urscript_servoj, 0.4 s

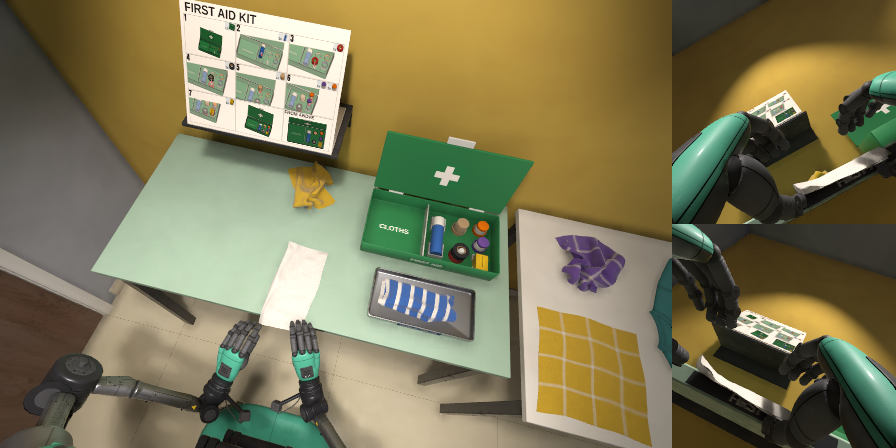R joints 13 29 -61 80 -132 -62 156, 452 -36 11, 88 44 -17, 15 7 99, 54, tips 15 12 124, 21 81 125, 4 82 125, -13 82 121, -28 84 109. L joints 48 38 -115 97 -84 -93 131, 413 67 26, 94 -24 -26, -25 6 -97, 54, tips 15 -12 124, 21 -82 125, 4 -81 125, -12 -82 122, -28 -83 109. Torso joints 271. Base. Camera 271 -148 1019, 48 7 -87, 23 -97 5
servoj([0.2313, 0.5139, -1.0575, 1.4032, -2.2964, -1.0766, 2.7309]) # right
rq_move(112) # right
set_thumb([0.015, 0.012, 0.124]) # right
set_index([0.021, 0.081, 0.125]) # right
set_middle([0.004, 0.082, 0.125]) # right
set_ring([-0.013, 0.082, 0.121]) # right
set_little([-0.028, 0.084, 0.109]) # right
servoj([0.8299, 0.6550, -2.0047, 1.6890, -1.4613, -1.6289, 2.2804]) # left
rq_move(111) # left
set_thumb([0.015, -0.012, 0.124]) # left
set_index([0.021, -0.082, 0.125]) # left
set_middle([0.004, -0.081, 0.125]) # left
set_ring([-0.012, -0.082, 0.122]) # left
set_little([-0.028, -0.083, 0.109]) # left
set_torso([0.271])
set_base([0.000, 0.000, 0.0000])

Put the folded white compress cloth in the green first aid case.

servoj([0.2501, 0.5070, -1.0625, 1.3796, -2.3003, -1.0752, 2.7512]) # right
set_little([-0.028, 0.083, 0.109]) # right
servoj([0.9124, 0.6024, -2.0611, 1.4593, -1.5605, -1.5599, 2.5657]) # left
set_little([-0.028, -0.084, 0.109]) # left
